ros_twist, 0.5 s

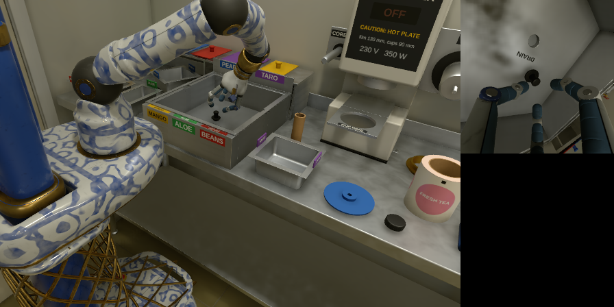R 480 -60 941, 0 51 -86, 0 86 51, 44, tips 0 -24 146, 28 17 146, -29 16 147. Base. Camera -368 -646 1425, 70 44 -56, 56 -83 5

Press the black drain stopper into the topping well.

twist: {linear: {x: -0.001, y: 0.017, z: 0.005}, angular: {x: -0.54, y: 0.01, z: 0.01}}
gripper: {position: 0.048}
thumb: {thumb_x: 0.000, thumb_y: -0.002, thumb_z: 0.000}
index: {index_x: 0.000, index_y: 0.000, index_z: 0.000}
middle: {middle_x: 0.000, middle_y: 0.000, middle_z: 0.000}
cmd_vel: {linear: {x: 0.000, y: 0.000}, angular: {z: 0.000}}
